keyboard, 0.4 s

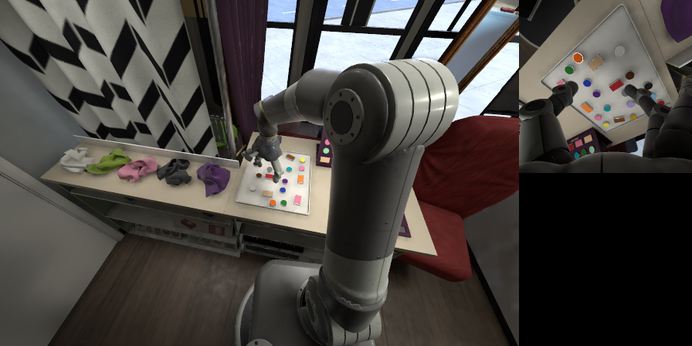R 30 612 507, 0 100 1, -62 -1 79, 83, tips 0 -61 176, 30 125 157, 0 45 178, -30 125 157. Base. Camera 771, 0 78 62, 100 0 0

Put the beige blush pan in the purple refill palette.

> d4 f45 s12 e16 x28 thumb 0 12 0 middle 0 -7 0
